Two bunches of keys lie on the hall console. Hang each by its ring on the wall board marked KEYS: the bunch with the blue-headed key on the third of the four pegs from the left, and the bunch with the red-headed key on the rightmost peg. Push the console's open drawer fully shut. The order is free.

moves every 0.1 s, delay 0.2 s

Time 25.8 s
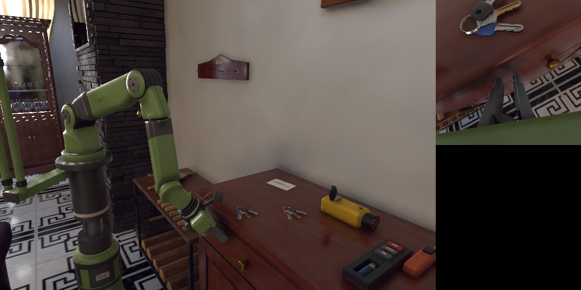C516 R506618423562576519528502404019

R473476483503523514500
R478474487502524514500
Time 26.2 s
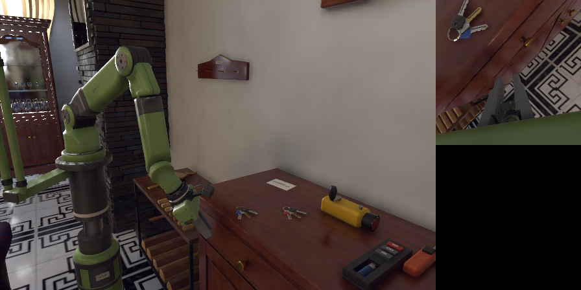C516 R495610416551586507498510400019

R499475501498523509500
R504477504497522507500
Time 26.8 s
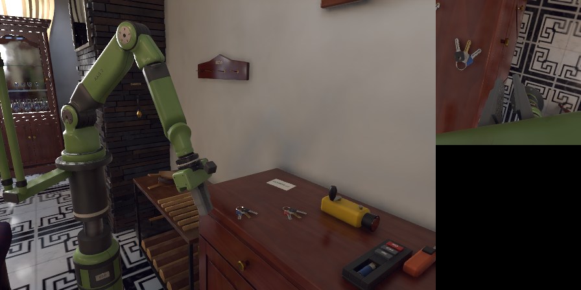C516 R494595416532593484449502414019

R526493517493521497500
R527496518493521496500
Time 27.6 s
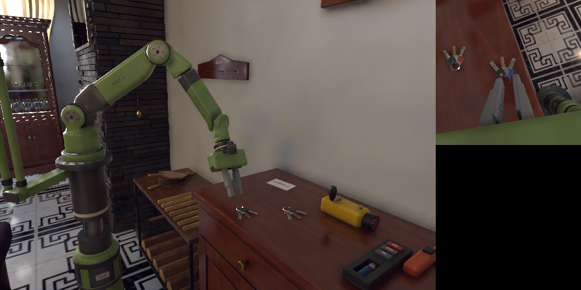C516 R515590431523584451411498455019

hold
R500500500500500500500
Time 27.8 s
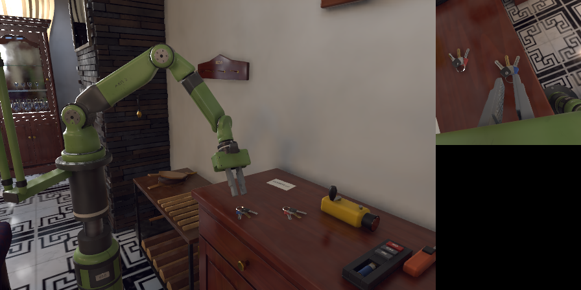C516 R517591432524582448409500458019

hold
hold
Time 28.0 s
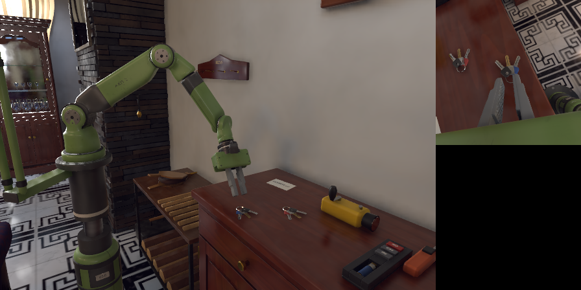C516 R517591432524582448409500458019

R504501490
R507503480500501500500
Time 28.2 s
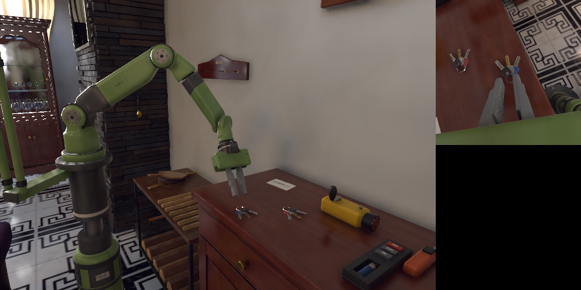C516 R517591432524582448409500459019

R510506471500502500500
R512509469500502500500
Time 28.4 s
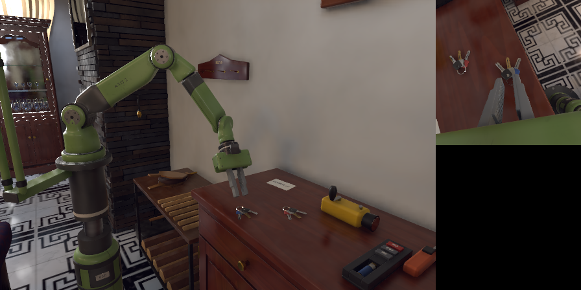C516 R518591429524582448409500459019

R510513473500502500500
R507515481
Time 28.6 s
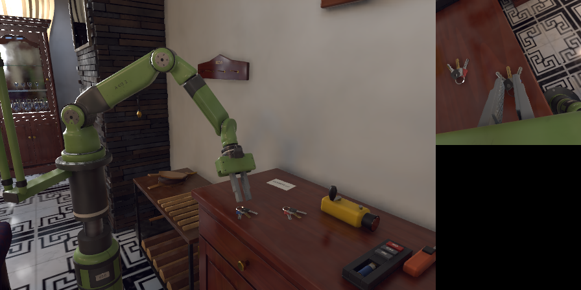C516 R521592423523582448408500460019

R504514490
R502511497
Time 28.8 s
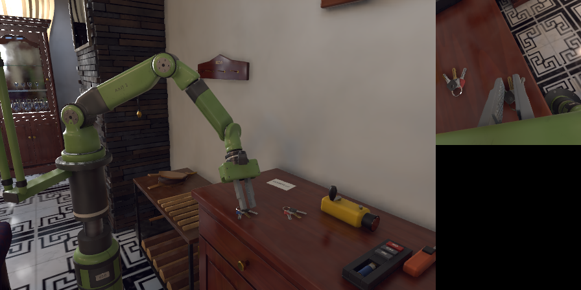C516 R522595418522582448408500461019

R501508500
R500507500
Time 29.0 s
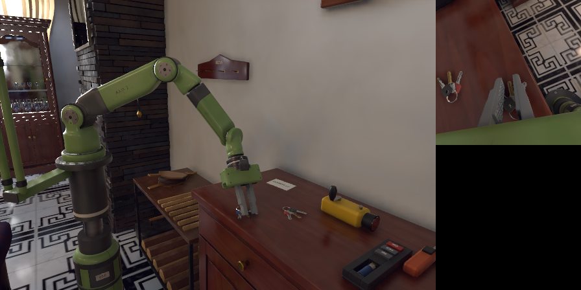C516 R523598416522582447408500461019

hold
hold
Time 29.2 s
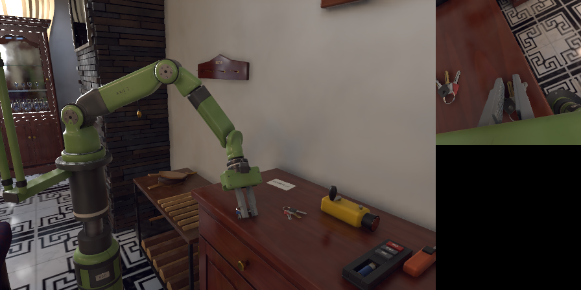C516 R523600416522582447408500461019

R500503500500500500482
hold
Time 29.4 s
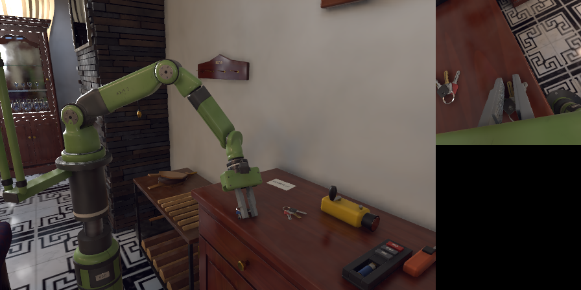C516 R523600416522582447408500461018

hold
hold
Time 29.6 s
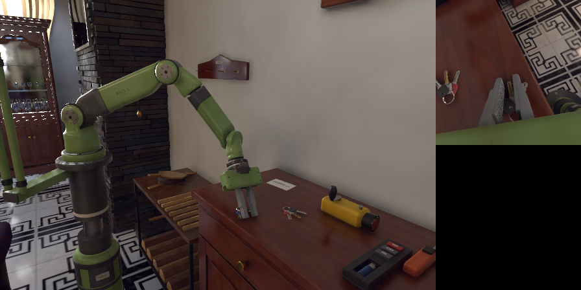C516 R523600416522582447408500461018

hold
hold
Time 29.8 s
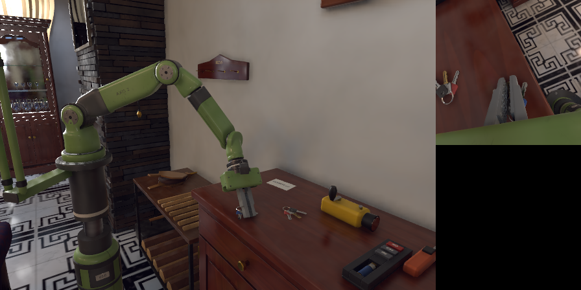C516 R523600416522582447408500461008

hold
hold
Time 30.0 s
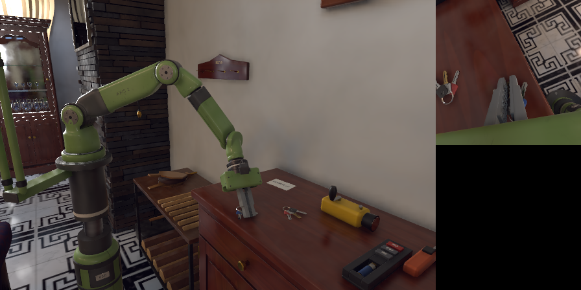C516 R523600416522582447408500461008

R500493501500497500500
R500485502499494501500
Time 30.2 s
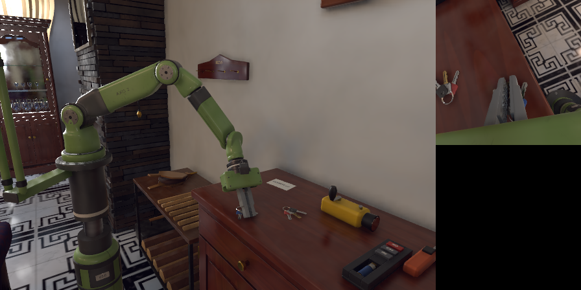C516 R523600416522582447408500461008

R501473506497488502500
R500466512496483504500
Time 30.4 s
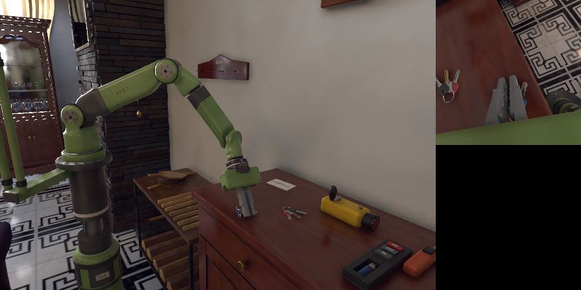C516 R523598417523582448409500459008

R499460521494476506500
R497459528493471507500
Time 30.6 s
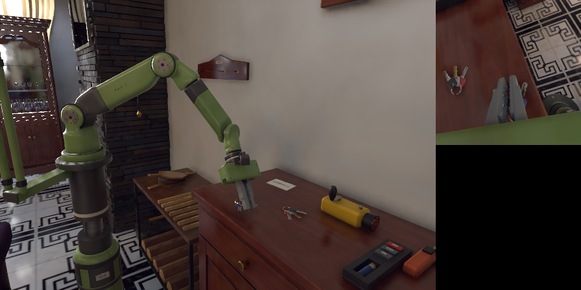C516 R523592418527581448413497450008

R496462533492469507500
R496466535492468507500
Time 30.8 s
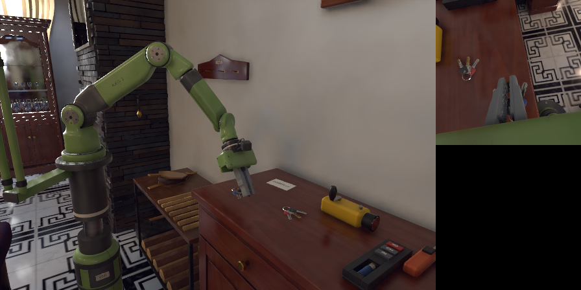C516 R523584423533580450424490435008

R496470537491468507500
R495472540491468506500
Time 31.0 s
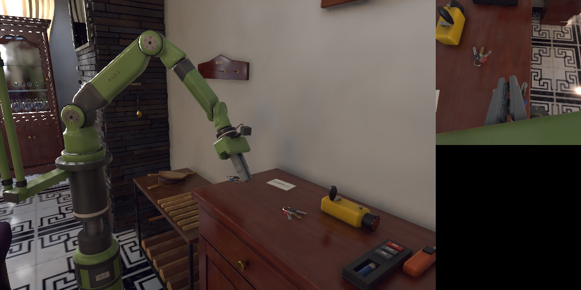C516 R522576430540579453442483421008

R495474542491468505500
R495475543490467505500
